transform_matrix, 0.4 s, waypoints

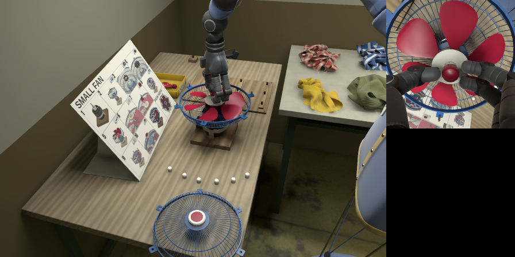R 661 -109 167, 0 0 -100, -69 72 0, 31, tips 0 -28 158, 15 26 160, -15 26 160. Base. Camera 316 779 782, 34 -70 -62, -91 -41 -4
matrix: -0.721 -0.693 0.002 0.661 -0.693 0.721 0.005 -0.109 -0.005 0.002 -1.000 0.167; gripper: 0.031; thumb: 0.000 -0.028 0.158; index: 0.015 0.026 0.160; middle: -0.015 0.026 0.160
base: 0.000 0.000 0.000

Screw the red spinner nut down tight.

matrix: -0.011 -1.000 0.003 0.662 -1.000 0.011 0.003 -0.109 -0.003 -0.003 -1.000 0.167; gripper: 0.032; thumb: 0.000 -0.028 0.159; middle: -0.015 0.027 0.160
base: 0.000 0.000 -0.001
